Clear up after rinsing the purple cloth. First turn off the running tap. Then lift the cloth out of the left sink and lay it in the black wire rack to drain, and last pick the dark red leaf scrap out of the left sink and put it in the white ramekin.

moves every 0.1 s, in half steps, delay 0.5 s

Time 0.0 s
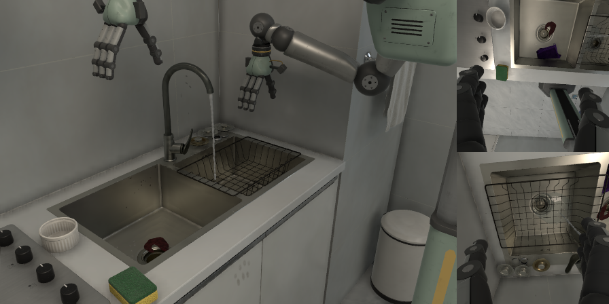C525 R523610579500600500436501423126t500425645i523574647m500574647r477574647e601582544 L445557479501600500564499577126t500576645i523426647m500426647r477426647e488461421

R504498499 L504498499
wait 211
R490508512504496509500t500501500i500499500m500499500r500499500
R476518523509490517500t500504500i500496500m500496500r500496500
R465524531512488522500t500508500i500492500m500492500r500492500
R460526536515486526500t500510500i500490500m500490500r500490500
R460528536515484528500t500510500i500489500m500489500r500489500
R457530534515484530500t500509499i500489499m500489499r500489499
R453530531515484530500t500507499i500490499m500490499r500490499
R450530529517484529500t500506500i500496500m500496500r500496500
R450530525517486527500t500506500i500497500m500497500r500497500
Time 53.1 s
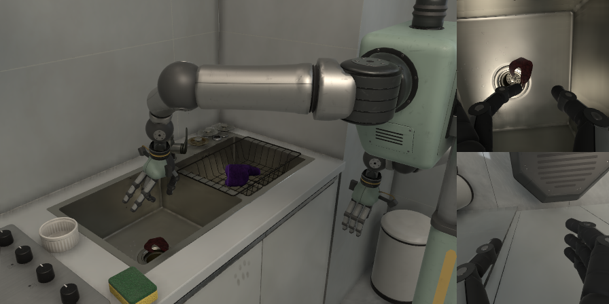C525 R604698535493600505436500423089t500446645i523553647m500553647r477553647e694625536 L443672524492599515575496566037t500533645i523397629m500478646r477397629e476566455

Lt500488497i500502502m500515494r500501500
Lt500500501i500499499m500497500r500496496
Lt500500501i500498498r500496496
Lr500496496
L500498500
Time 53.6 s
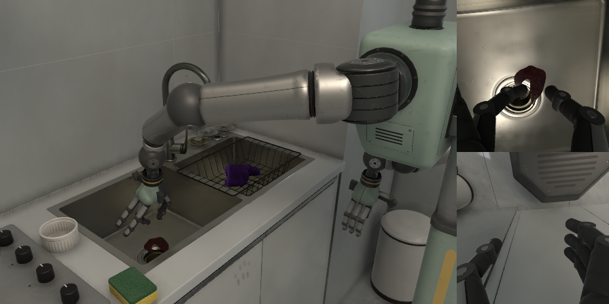C525 R604698535493600505436500423089t500446645i523553647m500553647r477553647e694625536 L439688523491599515576498565025t500526644i523398630m500483645r477400632e478575459

Li500497497m500498501
L500498500
hold
L502498500
hold
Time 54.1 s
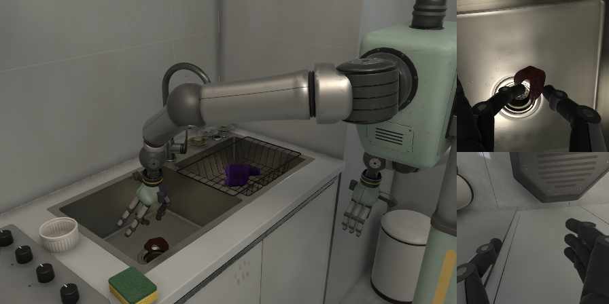C525 R604698535493600505436500423089t500446645i523553647m500553647r477553647e694625536 L439688523491598515576498565024t500523645i523400631m500480646r477403634e478574459

L502518502500506500500
L505542503500510500500
L504554501500512500500
L502550502500510500500
L502542502500506500500
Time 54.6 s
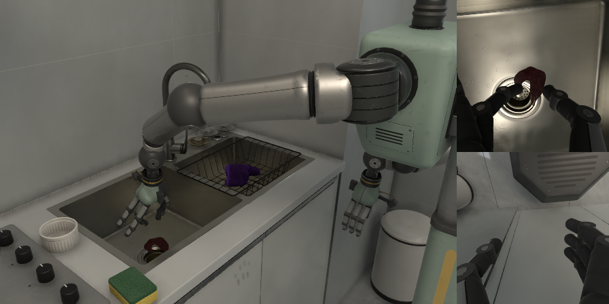C525 R604698535493600505436500423089t500446645i523553647m500553647r477553647e694625536 L439688523490598515576498565027t500523645i523400631m500478647r477404635e478575459

L504534499
L502528500
L502528500
L502518500
L502506498
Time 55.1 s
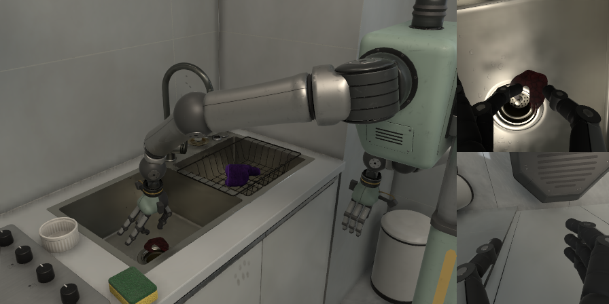C525 R604698535493600505436500423089t500446645i523553647m500553647r477553647e694625536 L439698524492599515581497559027t500523645i523400631m500478647r477404635e482582464

hold
hold
L502506498
L502508498
L502508498
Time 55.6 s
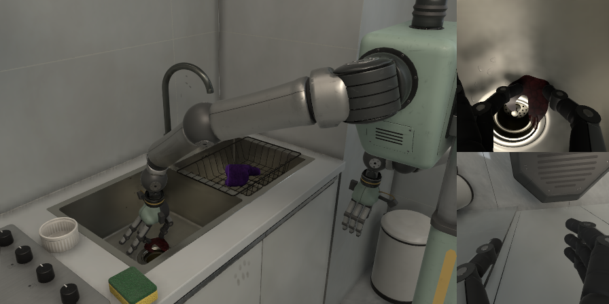C525 R604698535493600505436500423089t500446645i523553647m500553647r477553647e694625536 L440706524492599515582497558026t500523645i523400631m500479646r477404635e485588468

hold
Lm500499501
hold
Lt500498500i500498498m500500501r500493494
Lt500495500m500504501
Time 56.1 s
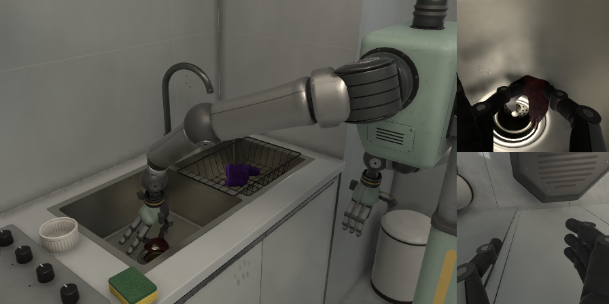C525 R604698534493600505436500423089t500446645i523553647m500553647r477553647e694625536 L440706524492598515581497558026t500523645i523400631m500479646r477404635e485589468

hold
Lt500495500m500504500
Lt500495500m500505500
Lt500495500r500499499
Lt500495500m500504500
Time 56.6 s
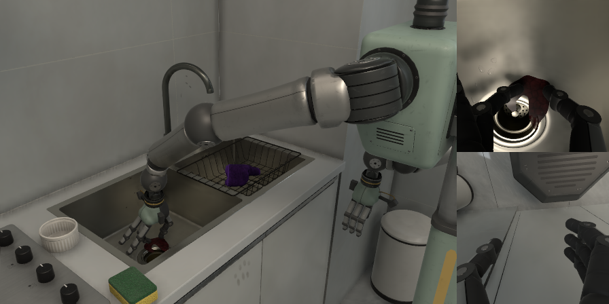C525 R604698534493600505436500423089t500446645i523553647m500553647r477553647e694625536 L440706524492598515582497558026t500523645i523400631m500479646r477403634e486589469

L501506496t500495500m500504500
Lt500495500m500504500
Lt500495500m500504500
L499508494t500495500m500504500
Lt500495500m500504500
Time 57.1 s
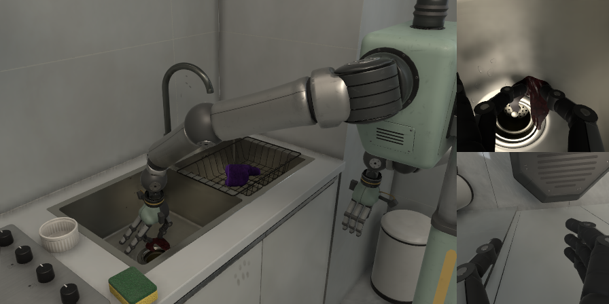C525 R604698535493600505436500423089t500446645i523553647m500553647r477553647e694625536 L440706525492598516582497558016t500519645i523400632m500485646r477398630e486589469

Lt500495500m500504500
Lt500494500m500504500
L501508494498500502500m500505500
Lt500494500m500505500
Lt500494500m500505500
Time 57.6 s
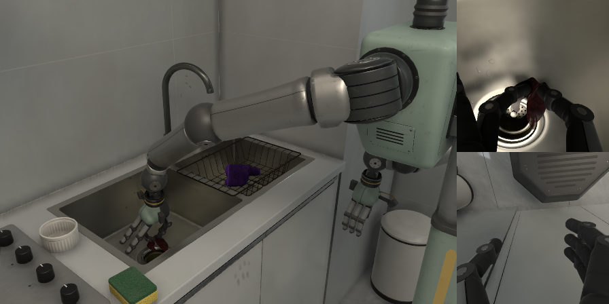C525 R604698535493600505436500423089t500446645i523553647m500553647r477553647e694625536 L440706525493598516582497558007t500515645i523400632m500490646r477399631e486589469

Lt500493499m500506499
L499510492t500497499m500503499
L499506492t500491496i500498498m500512495r500499499
L494482487t500486494i500501501m500519491r500503502
L491450483t500483492i500505504m500523488r500506505
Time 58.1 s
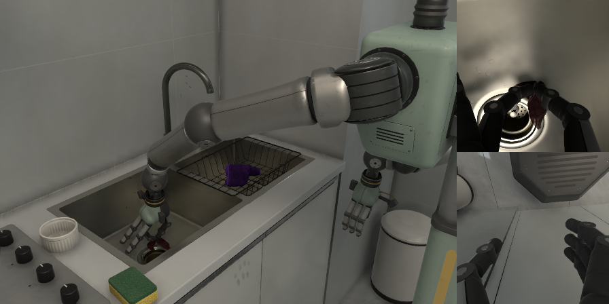C525 R604698535493600505436500423089t500446645i523553647m500553647r477553647e694625536 L440706525492598516582497558000t500512646i523400632m500494647r477399631e485588469

L489422484500498502500i500507505r500507506
L488414480501496504500t500487494i500507505m500517491r500506504
L483408473503494508500t500490496i500507505m500512494r500504503
L478404469504490509500i500507504r500503502
L476400466504486511500r500504502
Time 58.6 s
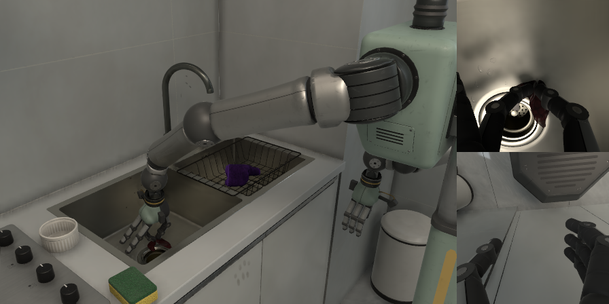C525 R604698535493600505436500423089t500446645i523553647m500553647r477553647e694625536 L439705524492599515582497558000t500511646i523401632m500494648r477400632e484587467

L473400464504486513500t500489495i500504502m500514493r500502501
L473404460504486513500t500490496i500505503m500514494r500503502
L470404459504484513500i500506503m500513495r500505503
L465406453503484516500i500505502r500504502
L462412448503484516500r500502501
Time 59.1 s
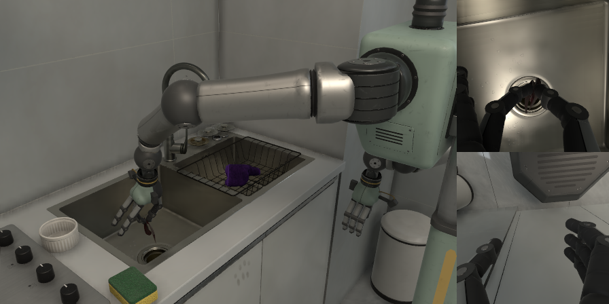C525 R604698535493600505436500423089t500446645i523553647m500553647r477553647e694625536 L434682518486598517579501562000t500511646i523411640m500494648r477409639e476570452

L457420441504486513500i500502501m500514494r500501500e508466440
L452428435504486513500m500513494r500502501e510470441
L451436429504486513500i500500501e512478441
L446442426505484515500r500503501
L442452423503482516500i500499499
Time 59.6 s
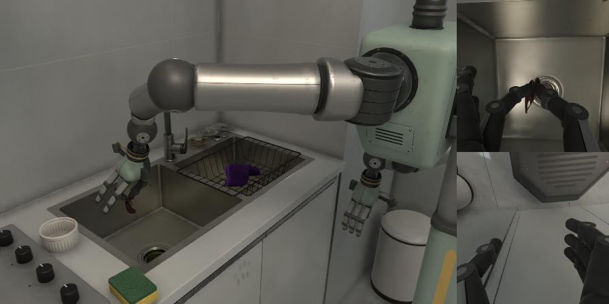C525 R604698534493600505436500423089t500446645i523553647m500553647r477553647e694625536 L426656507470594518569508572000t500511646i523419644m500494648r477415642e474555433

L439462421503482518500i500499499
L435476420505482519500
L436488424505480519500i500500499
L444496437505482517500
L457500451505486515500
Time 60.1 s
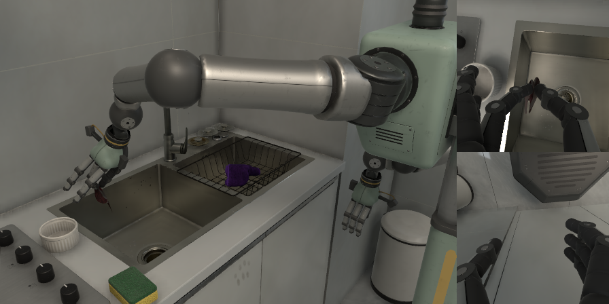C525 R604698534493600505436500423089t500446645i523553647m500553647r477553647e694625535 L410636487454587516555513583000t500511646i523420645m500494648r477419644e478548413

L479500475
L496498491i500499500
hold
hold
L502498502
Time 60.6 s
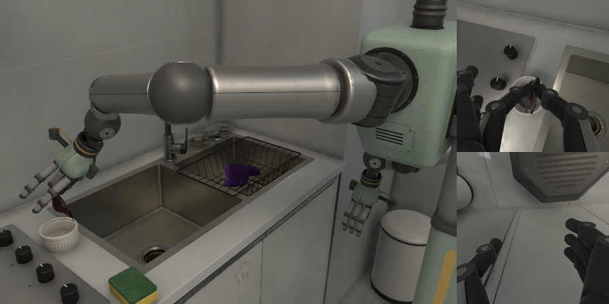C525 R604698534493600506436500423089t500446645i523553647m500553647r477553647e694625535 L394632469440579511539517591000t500511646i523420644m500494648r477420644e481551404

hold
hold
hold
hold
hold
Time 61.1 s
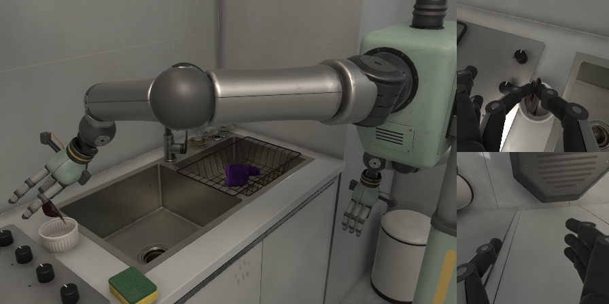C525 R604698534493600505436500423089t500446645i523553647m500553647r477553647e694625535 L391632466437577510536517592000t500511646i523419643m500494648r477420644e481552403

hold
L502520502
L500540502
L502546502
L502538502
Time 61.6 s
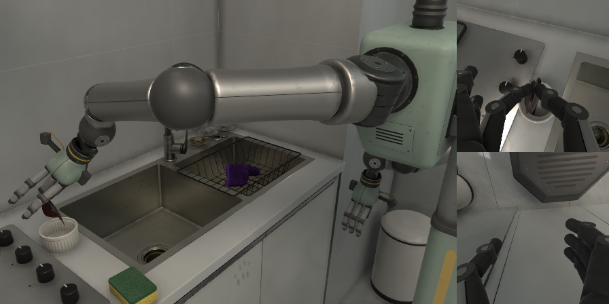C525 R604698534493600505436500423089t500446645i523553647m500553647r477553647e694625535 L391632466437577510536517592000t500511646i523419643m500494648r477420644e481552403

L502536500e492510514
L502534500e496508513
L504534501e494510513
L504530499
L502518500
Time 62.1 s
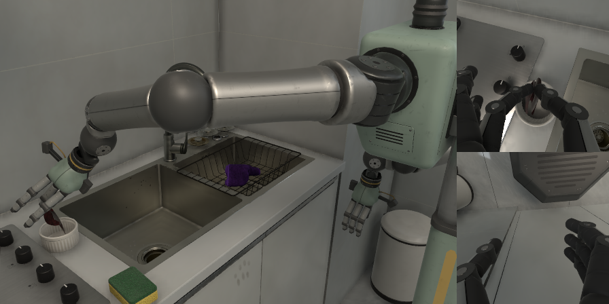C525 R604698534493600505436500423089t500446645i523553647m500553647r477553647e694625535 L391639466437577510536517592000t500511646i523419643m500494648r477420644e481554405

L502502500
hold
hold
hold
hold
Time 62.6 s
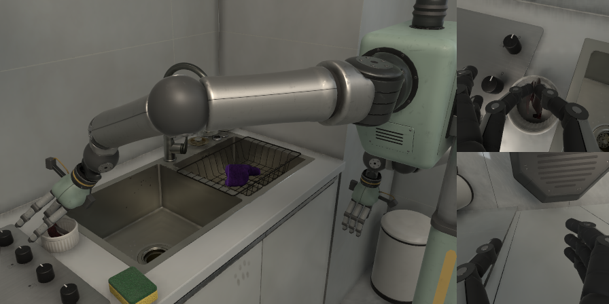C525 R604698534493600505436500423089t500446645i523553647m500553647r477553647e694625535 L391649466437577510536517592000t500511646i523419644m500494648r477420644e479557408

Lt500494497i500498499m500509495r500498499
Lt500506499i500490495m500495499r500490494
Lt500519499i500483490m500479499r500486492
Lt500524499i500486491m500473499r500483489
Li500488491r500486490
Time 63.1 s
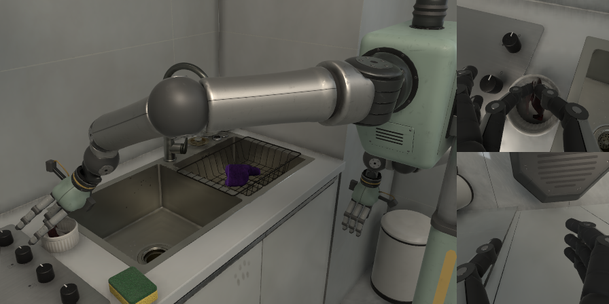C525 R604698534493600506436500423089t500446645i523553647m500553647r477553647e694625535 L391650466437577510536517592000t500511646i523419644m500494648r477420644e479557408

Li500492493r500490492
Lm500495500
Lt500505500
hold
hold
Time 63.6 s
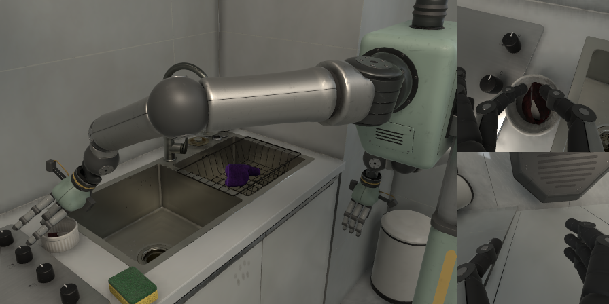C525 R604698534493600505436500423089t500446645i523553647m500553647r477553647e694625535 L391650466437577510536517592033t500526645i523405635m500475647r477405635e479557408

Lt500503500
hold
hold
hold
L506486499t500502501
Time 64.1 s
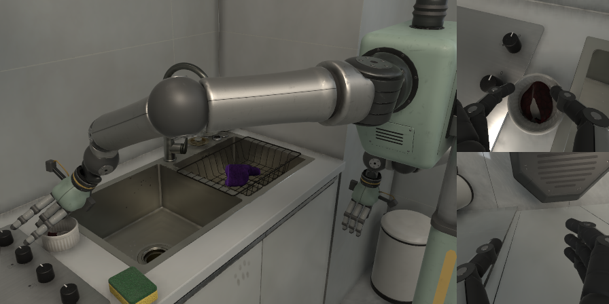C525 R604698534493600506436500423089t500446645i523553647m500553647r477553647e694625535 L391650466437577510536517592049t500534645i523398629m500467647r477398629e479557408

L510464498
L514446498t500500501
L516438499t500498500
L518430499
L520416498
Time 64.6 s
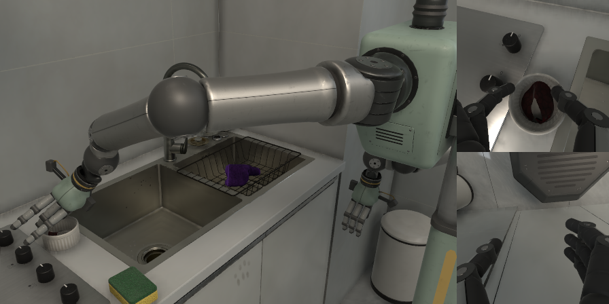C525 R604698534493600505436500423089t500446645i523553647m500553647r477553647e694625535 L391650466437577510536517592051t500535645i523398629m500467647r477397629e479557408

L520418497
L518432497
L512458498
L506480501
hold
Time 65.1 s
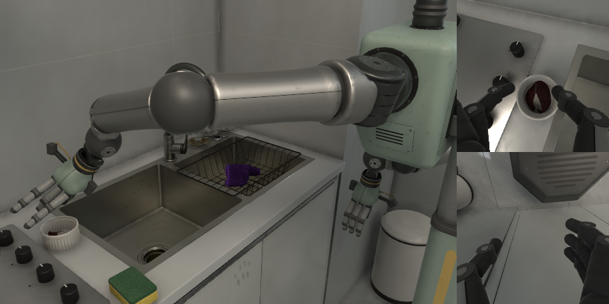C525 R604698534493600505436500423089t500446645i523553647m500553647r477553647e694625535 L394636466437577511536517592051t500536645i523398629m500467647r477397629e482553402

hold
hold
hold
hold
hold
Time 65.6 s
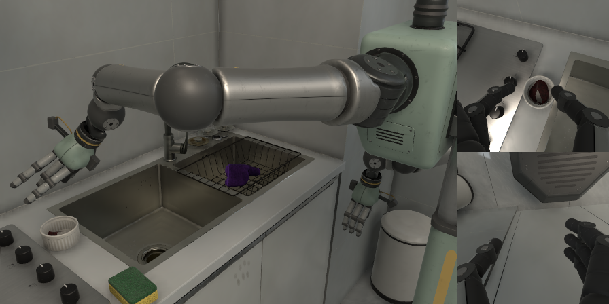C525 R604698534493600505436500423089t500446645i523553647m500553647r477553647e694625535 L397622465437577510536517592050t500535645i523398629m500467647r477397629e484550398

hold
hold
hold
hold
hold
